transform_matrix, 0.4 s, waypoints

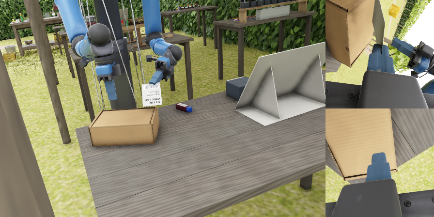R 600 -119 187, 5 2 -100, 92 -39 4, 0. L 496 66 174, 65 -68 -33, 36 -11 93, 0. Base. Camera 1612 -206 536, -89 24 -39, 30 95 -11
right matrix: 0.387 0.921 0.050 0.600 0.921 -0.388 0.020 -0.119 0.038 0.038 -0.999 0.187; gripper: 0.000
left matrix: 0.670 0.356 0.651 0.496 0.721 -0.106 -0.685 0.066 -0.175 0.928 -0.328 0.174; gripper: 0.000
base: 0.000 0.000 0.000

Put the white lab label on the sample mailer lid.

right matrix: 0.387 0.921 0.049 0.600 0.921 -0.388 0.021 -0.119 0.038 0.037 -0.999 0.187
left matrix: 0.745 0.333 0.577 0.509 0.645 -0.140 -0.752 -0.070 -0.170 0.932 -0.319 0.176
